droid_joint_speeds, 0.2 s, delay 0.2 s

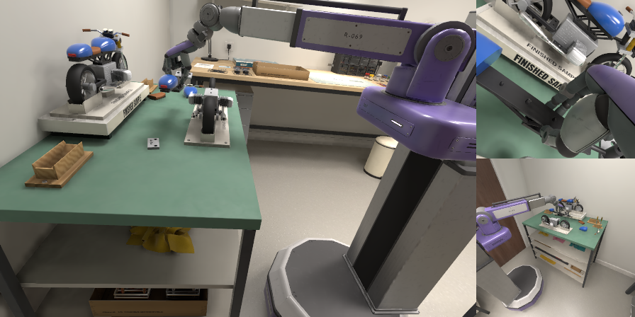R joints 22 91 138 12 -55 -19, 736 -232 1008, 0 1 -100, 99 -12 0, 20, tips 15 29 122, 24 64 123, 6 65 123, -8 28 64, -17 31 56. Torso joints 703. Base. Camera 603 656 1201, -11 -87 -48, -99 7 11

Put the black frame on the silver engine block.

[0.16, 0.08, -0.179, 0.15, -0.17, -0.30, 0.94, 0.000, 0.000, 0.000, 0.000, 0.000, 0.000, 0.000, 0.000, 0.000, 0.000, 0.000, 0.000, 0.000, 0.000, 0.000, 0.000, 0.000, 0.000, 0.00]
